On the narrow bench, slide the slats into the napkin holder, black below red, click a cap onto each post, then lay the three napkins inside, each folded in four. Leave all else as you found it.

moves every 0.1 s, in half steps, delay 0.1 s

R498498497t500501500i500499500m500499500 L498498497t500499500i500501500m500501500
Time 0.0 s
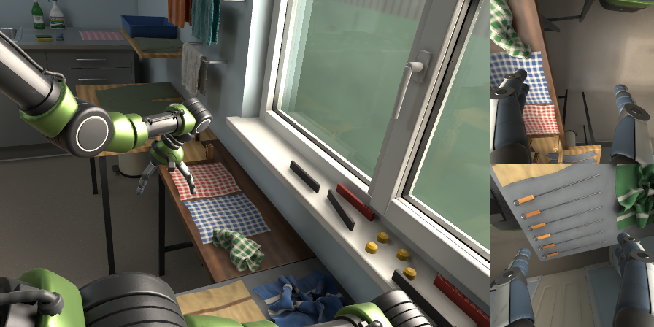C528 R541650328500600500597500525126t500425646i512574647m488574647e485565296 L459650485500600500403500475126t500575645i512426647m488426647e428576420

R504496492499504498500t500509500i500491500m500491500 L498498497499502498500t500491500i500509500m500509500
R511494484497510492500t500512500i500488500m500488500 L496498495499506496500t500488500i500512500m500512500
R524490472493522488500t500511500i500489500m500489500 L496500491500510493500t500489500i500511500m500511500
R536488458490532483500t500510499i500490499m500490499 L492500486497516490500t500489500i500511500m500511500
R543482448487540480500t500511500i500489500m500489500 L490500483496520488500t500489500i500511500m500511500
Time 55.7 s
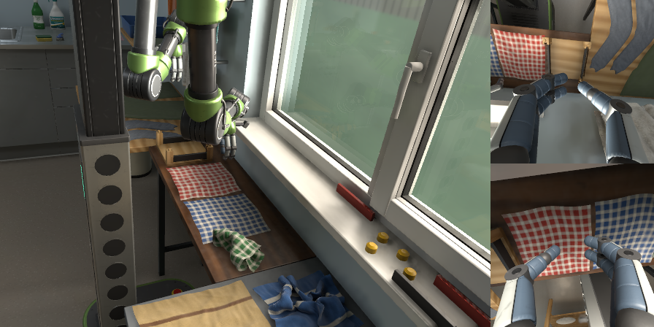C528 R498666578504600494540493409036t500473646i512526647m488526646e483596482 L439615639500600500459500591016t500518646i512485646m488485646e429594546

R533480425493476470500
R551480399489474468500
R565480383486476471500
R572480376485478476500
R575480371484482482500
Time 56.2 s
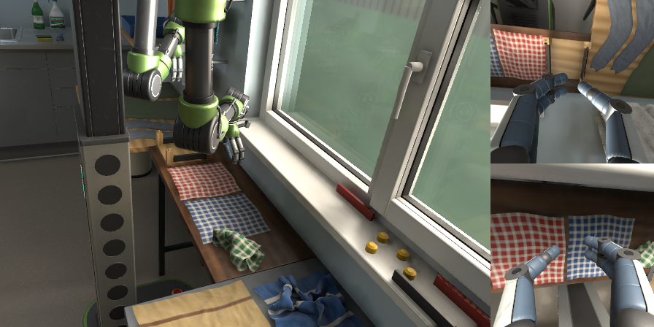C528 R507662562523597491551480417036t500473646i512526647m488526646e481597471 L439615639500600500459500591016t500518646i512485646m488485646e429594546

R573480367485484486500
R570480367484484489500
R567478367486484491500
R563476365485484494500
R559474363488484494500
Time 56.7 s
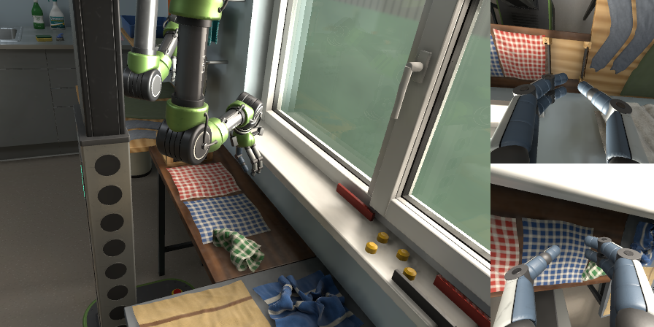C528 R522658537533593485558468426036t500473646i512526647m488526646e474596457 L439615639500600500459500591016t500518646i512485646m488485646e429594546

R558470361488482494500
R557468362491480494500
R557464362492478493500
R556462365494476492500
R559460365494474489500
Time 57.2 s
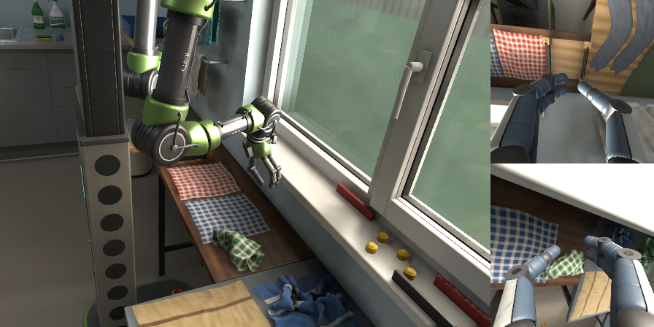C528 R534652510538591484566461436036t500473646i512526647m488526646e462594450 L439615638500600500459500591016t500518646i512485646m488485646e429594546

R563458367492470486500
R567458369492466483500
R575458373488464481500
R579462375486462481500
R582466376481462482500
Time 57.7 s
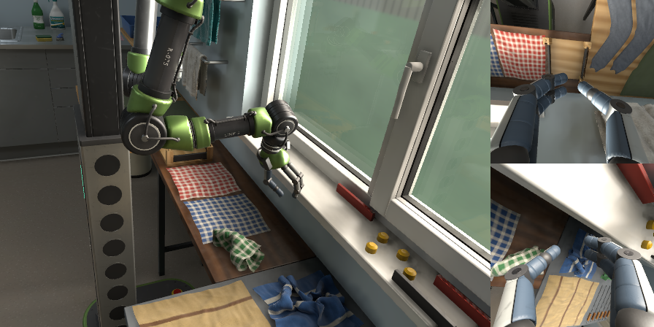C528 R548644485550586491574452453036t500473646i512526647m488526646e450592458 L439615638500600500459500591016t500518646i512485646m488485646e429594546

R583470375480462483500
R584474372476462485500
R584478372474464489500
R581482369471464494500
R581484369468466497500
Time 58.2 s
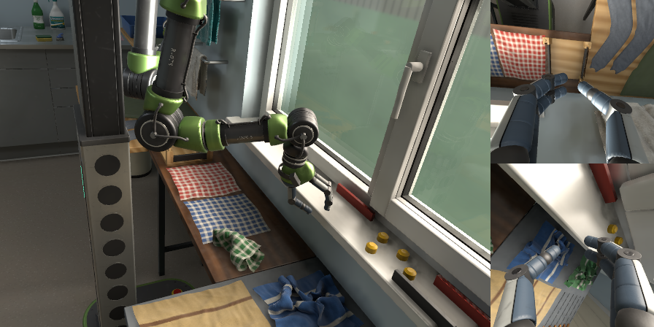C528 R564638461560580494578440480036t500473646i512526647m488526646e458594469 L439615638500600500459500591016t500518646i512485646m488485646e429594546

R580486367467466502500
R579486365466466505500
R578486364468468511500
R577486362470468513500
R576484365470470517500
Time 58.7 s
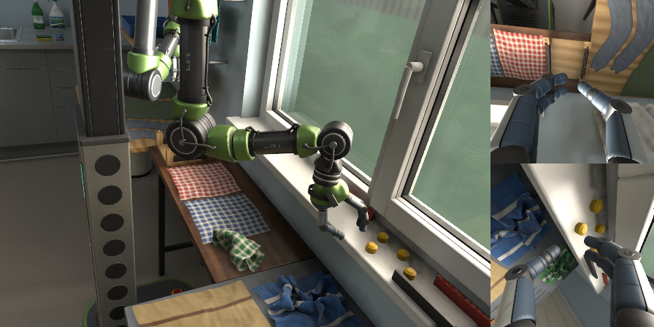C528 R580636435560580492580441512036t500473646i512526647m488526646e477597468 L439615638500600500459500591016t500518646i512485646m488485646e429594546

R576482365471470522500
R577480367475472526500
R581478369478472531500
R585478376484474535500
R586480385490476540500
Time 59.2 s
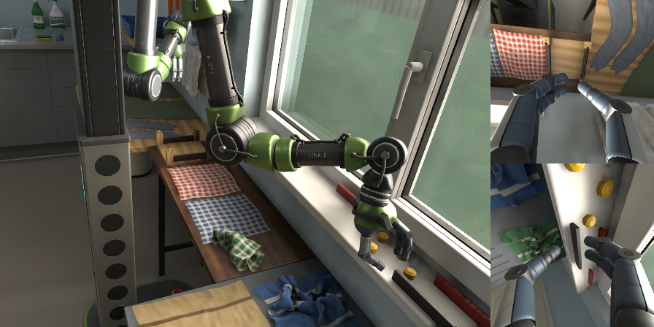C528 R595633409548587489583459537036t500473646i512526647m488526646e502594458 L439615638500600500459500591016t500518646i512485646m488485646e429594546

R579488408500480543500
R568498434508486544500
R546508468517494540500
R525516496522502536500
R506518515522506529500
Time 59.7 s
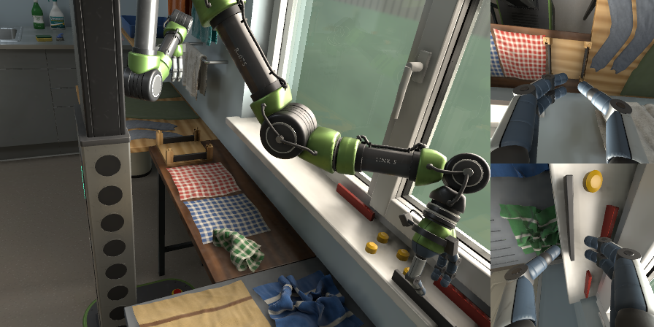C528 R609633394523597496587481546036t500473646i512526647m488526646e531578443 L439615638500600500459500591016t500518646i512485646m488485646e429594546

R496516521517506520500
R493510518511504512500
hold
hold
hold
